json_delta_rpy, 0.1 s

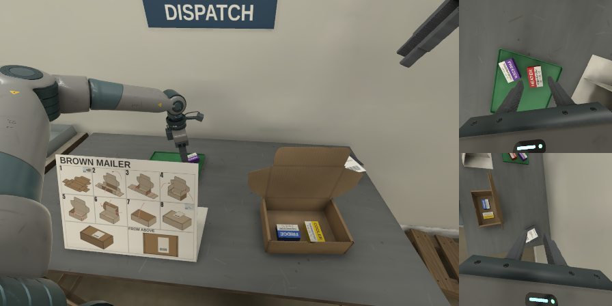R 783 -199 505, 24 31 -92, 97 0 25, 44. L 638 419 87, 0 0 -100, -77 -64 0, 66. Base. Head 20 39. Camera 137 31 621, 73 27 -63, 35 -94 0

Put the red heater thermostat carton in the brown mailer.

{"left": {"position": {"x": 0.1, "y": 0.2, "z": -9.6}}}
